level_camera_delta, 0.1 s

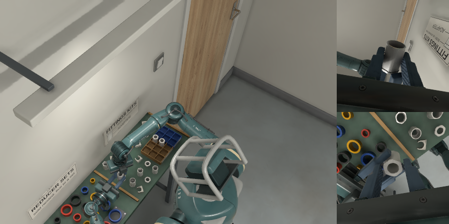R -106 1565 846, -2 100 0, 89 1 45, 37. L -107 1593 845, 56 1 83, -83 0 56, 29. Base. Camera 1764, 6 78 62, 100 -8 0

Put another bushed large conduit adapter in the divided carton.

R500500500500500501488 L500500500500500500495 B500500500
